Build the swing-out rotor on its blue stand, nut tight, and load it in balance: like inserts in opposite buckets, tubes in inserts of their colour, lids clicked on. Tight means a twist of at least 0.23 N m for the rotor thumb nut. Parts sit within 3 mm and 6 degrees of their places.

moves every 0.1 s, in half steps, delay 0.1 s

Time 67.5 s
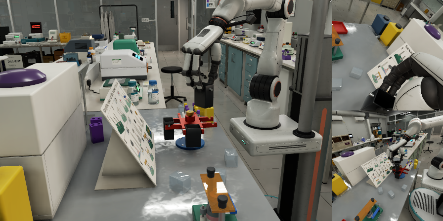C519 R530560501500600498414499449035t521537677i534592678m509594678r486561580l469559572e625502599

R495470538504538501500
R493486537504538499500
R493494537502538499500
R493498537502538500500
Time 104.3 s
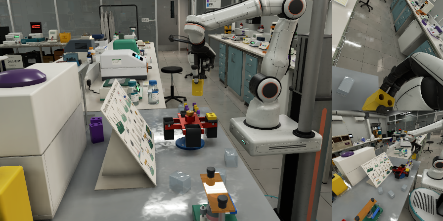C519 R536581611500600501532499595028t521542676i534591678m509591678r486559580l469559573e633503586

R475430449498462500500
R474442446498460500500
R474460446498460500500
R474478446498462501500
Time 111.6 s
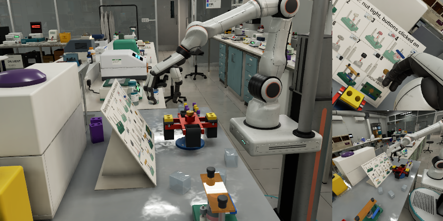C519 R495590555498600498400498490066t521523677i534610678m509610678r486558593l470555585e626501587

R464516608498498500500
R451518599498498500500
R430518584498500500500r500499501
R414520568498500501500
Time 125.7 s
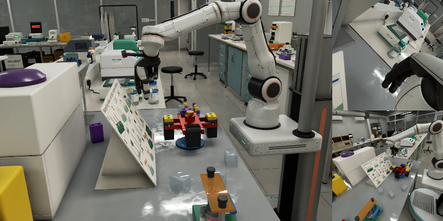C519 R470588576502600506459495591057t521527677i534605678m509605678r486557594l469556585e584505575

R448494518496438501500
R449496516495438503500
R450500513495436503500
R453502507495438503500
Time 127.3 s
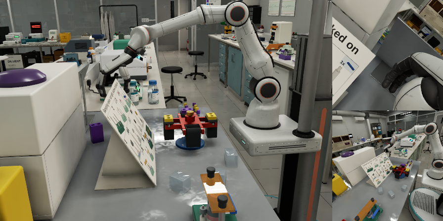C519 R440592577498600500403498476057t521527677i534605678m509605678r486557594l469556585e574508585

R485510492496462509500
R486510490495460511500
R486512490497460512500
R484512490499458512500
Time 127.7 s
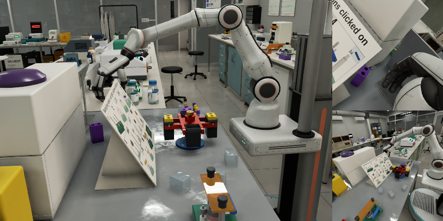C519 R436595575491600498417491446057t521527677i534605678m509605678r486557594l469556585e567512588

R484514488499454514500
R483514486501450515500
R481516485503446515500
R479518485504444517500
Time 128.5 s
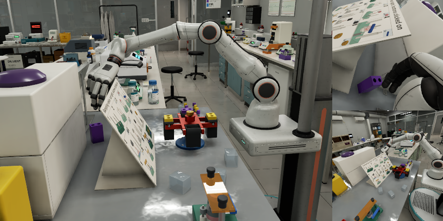C519 R427601568473596491480486403057t521527677i534605678m509605678r486557594l469556585e548526593

R480520481512442519500
R484520480514448518500
R498516465513458515500
R513512448510470511500
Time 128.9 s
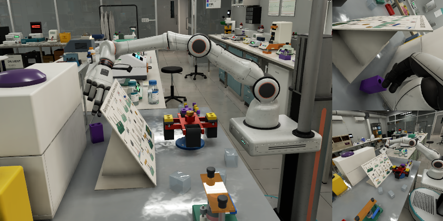C519 R422605564463592488522496403057t521527677i534605678m509605678r486557594l469556585e537540592

R521510439505484505500
R522508444
R517510455
R508510465
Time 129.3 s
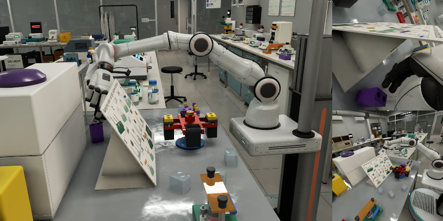C519 R425607551461591487533500405057t521527677i534605678m509605678r486557594l469556585e538539587

R502508482
hold
R502498500
hold
hold
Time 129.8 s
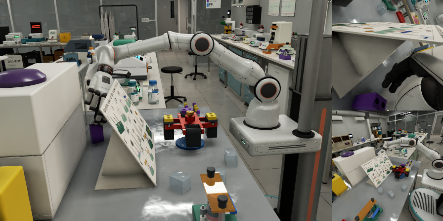C519 R426609548461591487532500405057t521527677i534605678m509605678r486557594l469556585e538538585

hold
R503510503t500505500i500496500m500495500
R503522505
R503526505t500505500i500496500m500495500
R503518503t500504500i500496500m500495500
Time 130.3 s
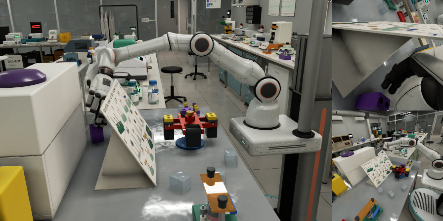C519 R426613548462591487532500405047t522532677i534601678m509600678r486557594l469556585e538538585

R504510501t500504500i500496500m500495500
R502504500t500504500i500496500m500495500
Rt500504500i500496500m500495500
Rt500504500i500496500m500495500
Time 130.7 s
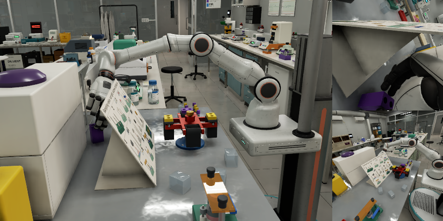C519 R426615548461591487532500405037t522537677i534596678m509594678r486557594l469556585e538539585

Rt500504500i500496500m500494500
Rt499499500i500496501m500499500
Ri500496500m500500499
Ri500495500
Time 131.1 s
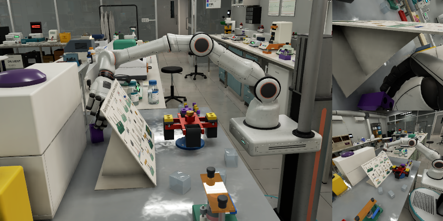C519 R426615548461591487532500405033t522537677i534591678m509592679r486557594l469556585e538539585

Ri500494500
R502496500
Rt501505499i500499499m500499499
R502496500t501513497i499497498m500496498r500501497l501500497
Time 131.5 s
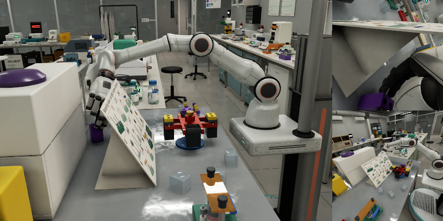C519 R426615548461591487532500405032t521536677i534587678m509592677r486557594l469556585e538539585

R502494500t502519496i499494498m500493498r500500496l501501496
R502490500t501518496i498491497m499492498r500500496
R501486502t501516496r500500496l501501496
R501482513i498489497m499491497r500500496
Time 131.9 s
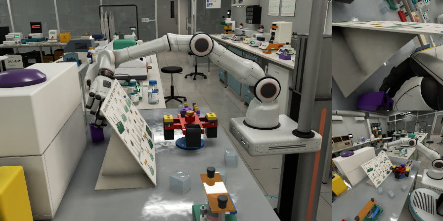C519 R426614548461591487532500405028t522540676i534588678m509591678r486557590l470557581e538538585

R498480526t501516496i499490497m500492497r500500496l501501497
R494480552r499501496l500501497
R490484574
R491486586r500501496l500501497
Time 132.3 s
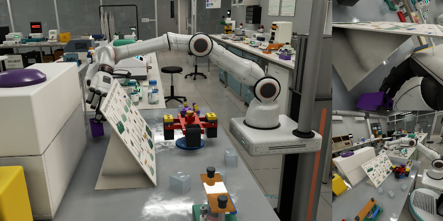C519 R425610556461591487532500405028t521540676i534587678m509590678r486557584l470558576e537539587

R494484585
R513480583500502500500r500501497l500501497
R535478578500504500500
R563472564502506500500r499502499
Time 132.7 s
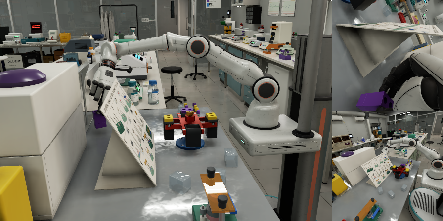C519 R426607574461591486532499405028t521540676i534587678m509590678r486558581l469559573e537542595

R582470551502508499500
R593468539500510498500
R595468531501510496500r500502499
R598466513501510496500
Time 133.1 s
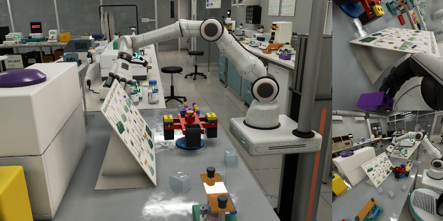C519 R443601585459591489525500403028t521540676i534587678m509590678r486560580l469559573e552524598

R598464495501508496500
R593464471501506496500
R587466453501506496500
R582466440501504496500
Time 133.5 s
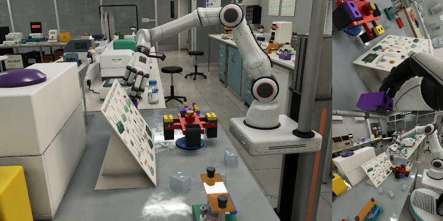C519 R463594583459591492519500402028t521540676i534587678m509590678r486561580l469559572e572510594

R583464436501504496500
R581466435499504498500
R581466435499504498500
R581466437499504498500
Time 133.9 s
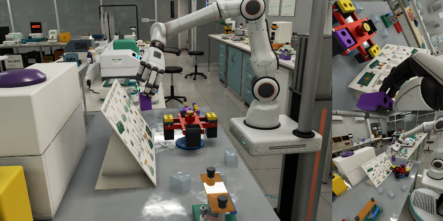C519 R480587569459591494515500401028t521540676i534587678m509590678r486561580l469559572e592502588

R579466437499504498500
R576470432499506498500
R569472426499506498500
R563478418498506500500
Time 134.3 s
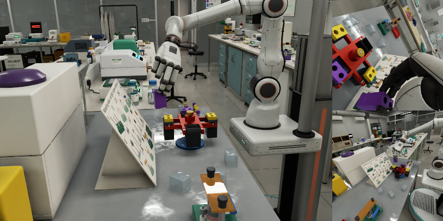C519 R498580553459591497510501400028t521540676i534587678m509590678r486561580l469559572e617500584

R554484412498506500500
R547490406498508500500
R541494405498508500500
R545500408498506500500
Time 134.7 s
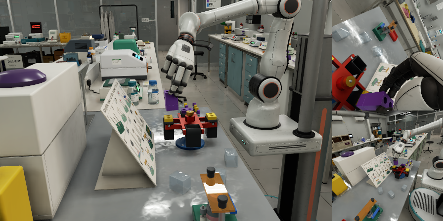C519 R507578536459591500504501400028t521540676i534587678m509590678r486561580l469559572e627501586

R554508412496504499500
R565516425496502501500
R569522443
R559520459
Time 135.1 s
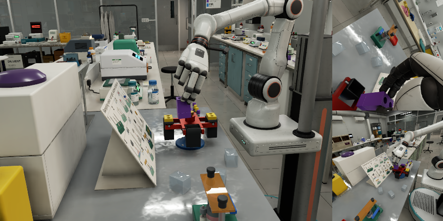C519 R519580518459591501500501400028t521540676i534587678m509590678r486561580l469559572e632503593

R541514473
R522508487498500500500
hold
hold
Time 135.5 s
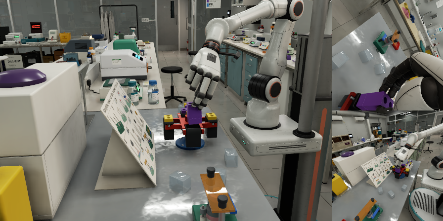C519 R527583513459591501500501400028t521540676i534587678m509590678r486561580l469559572e635504598

hold
hold
R496502501496504501500t500516496m500491496
R492506500493508504500
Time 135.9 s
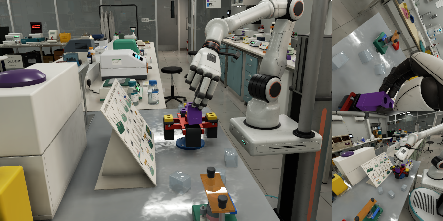C519 R527583513459591500500500400028t521540676i534587678m509590678r486561580l469559572e635504598

R496510501495506505500
R501510502499502504500
R502512500
R500512500500500502500
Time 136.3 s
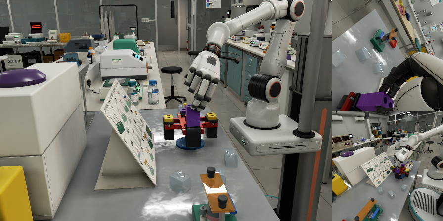C519 R526586513457590499496497400028t521540676i534587678m509590677r486561580l469559572e636505599

R501512502500500502500
R501510502
hold
hold
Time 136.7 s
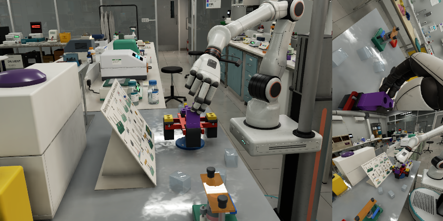C519 R526588513456590499496497400028t521540676i534587678m509590677r486561580l469559572e636505599

hold
R501500502
hold
hold
R500516502
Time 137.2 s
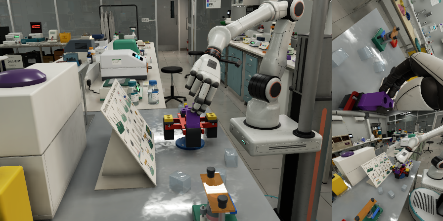C519 R526588513456590499496497400028t521540676i534587678m509590677r486561580l469559572e636505599

R500536502500500502500
R501548502
R501548502500500502500
R501538502
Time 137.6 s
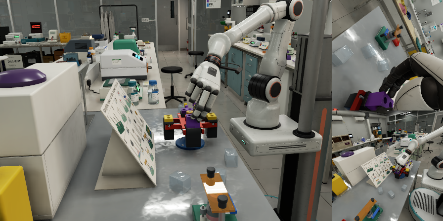C519 R526598513455589499496497400028t521540676i534587678m509590677r486561580l469559572e634504598

R501524502
R501510502
hold
hold
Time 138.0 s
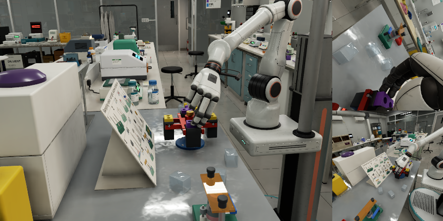C519 R526601513455589499496497400028t521540676i534587678m509590677r486561580l469559572e633504597

Rt500512497i499493498m499494497
R500498500t500504499i500498499m500498499
R500496500t500499500i500501500m500501500
R500496502t500499500i500501500
R500496502t500499500i500502500m500502500
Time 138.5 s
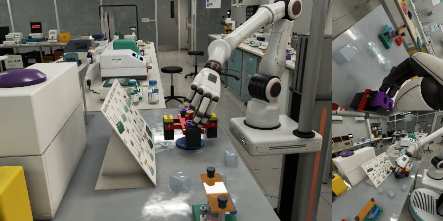C519 R526601513455589499496497400031t521538677i534588678m509591677r486561580l469559572e633504597

R500494502t500498500i500502500m500502500
R500482502t500496500i500507500m500505500r500499502l500499502
R501472502t500498500i500508500r500500505
R501468502m500503501r500498505l501497507
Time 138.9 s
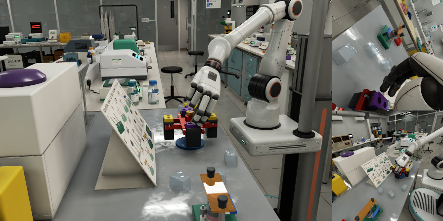C519 R526598513455589499496497400038t521535677i534594678m509595677r486560581l469559573e633504598

R500472502m500502501r500495506l501499504
R500484502i499500500r500497506l501498507
Rr500498505l501499506
Rl501498504
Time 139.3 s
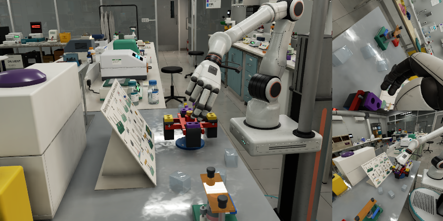C519 R526594513455589499496497400041t521535676i534598678m509598678r486556589l470556581e635505599

Rr500500503l500500502
R500496502t500503500i500498500m500497500r500501503l500500501
R493482513499502498500t500505500i500495500m500494500
R485468529497506495500
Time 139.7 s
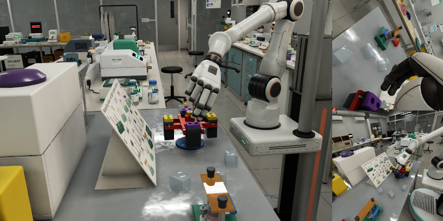C519 R526593513455589499496497400038t521537676i533596678m509596678r486557593l470555584e635505599

R470470557494512490500t500504500i500495500m500495500
R456480580493516486500t500504500i500496500
R446490594494520484500t500499500i501500500m500499500
R446494598496522485500t500504499i500498499m500497499r500500499l501500499
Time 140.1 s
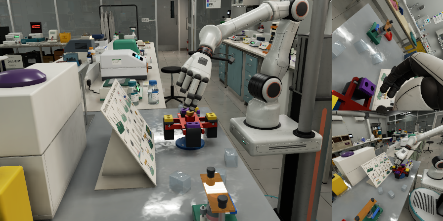C519 R519588526462592498487492401027t521542676i533590678m509590678r486557594l470555584e638505594

R446494598496522483500t500501500i500499500m500499500r499500500l501500500
R447496598496522483500t500504499i499498500m500498499
R448496596498522483500t501509498i499495499m499496498r500501497l500501497
R452496589499520485500t500500501i501500500m500501500r500500501l500500501
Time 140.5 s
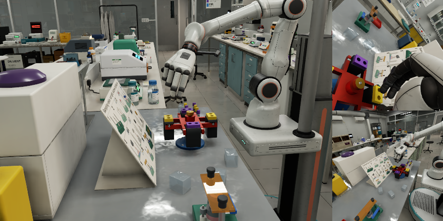C519 R509587547473596498471489405023t521545676i533589678m509588677r486557593l470555584e632502585

R462498571501516488500t500501500i500499500m500500501r500500501l500500501
R473500551502512490500t499495501i500503501m500503501
R486500525
R496500509
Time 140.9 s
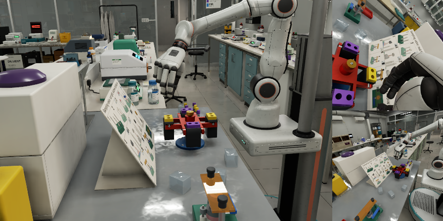C519 R502586561481598499460491409022t521545676i533588678m509588678r486557594l470556584e622501583

hold
hold
R502498500500500500500 B499500500
B493503500
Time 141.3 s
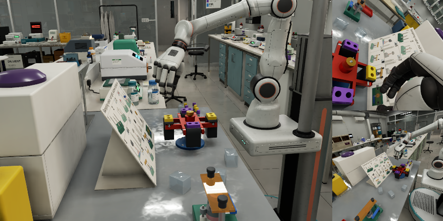C519 R502586561481598500460492409025t521544676i533589678m509589678r486557594l470556584e622501583

B482508500
B469514500
B458519500
B449522500
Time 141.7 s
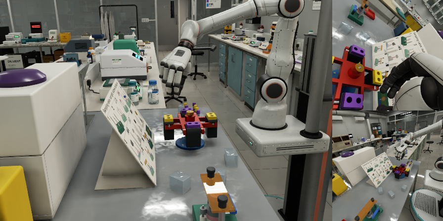C519 R511586558482598499460492409025t521544676i533589678m509589678r486557594l470556584e629501580

B445524499
B445524499
B447523500
B454520500
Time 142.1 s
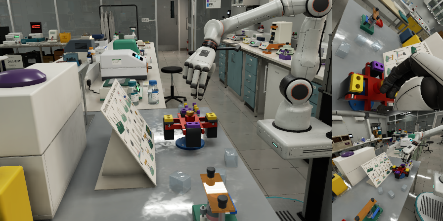C519 R536586551481598500460492409025t521544676i533589678m509589678r486557594l470556584e653501573

B463516500
B474511500
R496502501 B487506500
hold
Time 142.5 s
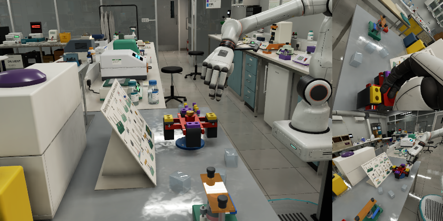C519 R552586546481598500460492409025t521544676i533589678m509589678r486557594l470556584e672501567

hold
hold
hold
R494488515499504498500
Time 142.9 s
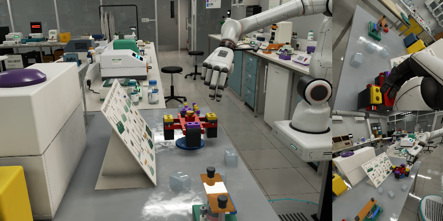C519 R551586546481598500460492409025t521544676i533589678m509589678r486557594l470556584e671501568

R483484535499508496500
R469500560498512491500
R459524576499516485500
R452538589500520484500
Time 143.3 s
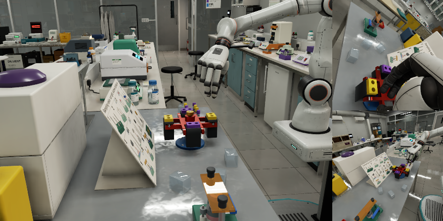C519 R547586555486599500453493412025t521544676i533589678m509589678r486557594l470556584e667500568

R452542589499520485500
R457546584499518487500
R464550574500516490500
R476550550504512493500
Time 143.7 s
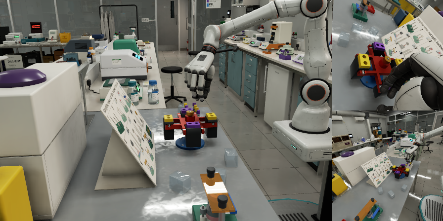C519 R537595573498600499441498419025t521544676i533589678m509589678r486557594l470556584e649501572

R488542524
R496524507
hold
hold
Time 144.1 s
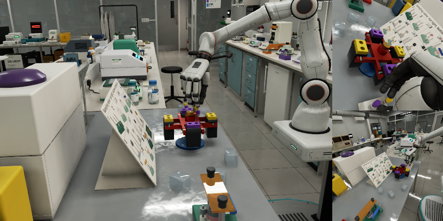C519 R535603578501600500438500421025t521544676i533589678m509589678r486557594l470556584e642502575

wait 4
R502500499
hold
hold
hold
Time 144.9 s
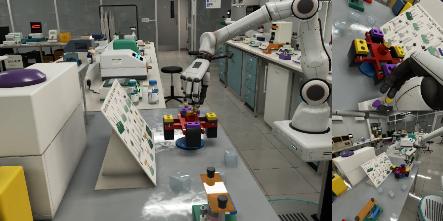C519 R535603578500600501438500421025t521544676i533589678m509589678r486557594l470556584e642502575

R504516499t500504500i500495500m500496500
R506532499498502500500
R506540499t500504500i500495500m500496500
R502532500t500503500i500495500m500496500
